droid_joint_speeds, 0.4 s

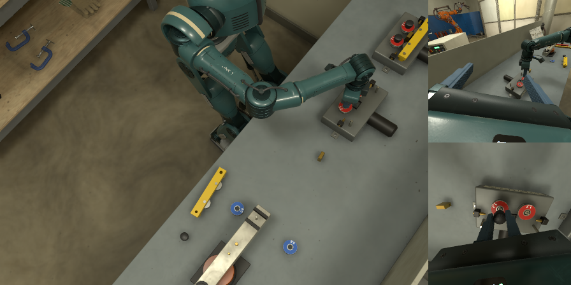R joints 91 9 -92 70 -89 88 -139, 519 -6 114, -1 -1 -100, -35 94 0, 25. L joints 30 37 34 119 -87 91 -37, 428 323 375, 69 -71 -16, -71 -61 -34, 110. Torso joints 405. Base. Camera 699 -694 1438, -31 22 -93, 77 63 -11

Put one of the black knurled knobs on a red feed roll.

[-0.05, 0.00, -0.03, -0.01, -0.03, -0.05, 0.00, 1.00, 0.00, 0.00, 0.00, 0.00, 0.00, 0.00, 0.00, 0.00, 0.000, 0.000, 0.000, 0.000]
